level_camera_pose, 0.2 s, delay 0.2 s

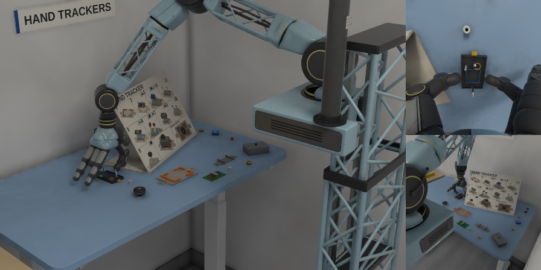R -336 918 1912, -2 100 -4, -64 -4 -77, 51, tips 0 -38 160, 30 123 158, 0 36 163, -30 123 158. Base. Camera 1791, 0 38 93, 100 0 0
R416729728498600496436496423051t500500500i500500500m500500500r500500500 B500500500

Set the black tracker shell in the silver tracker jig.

R416733728498600496437496423051t500500501i500502499m500499500r500502499
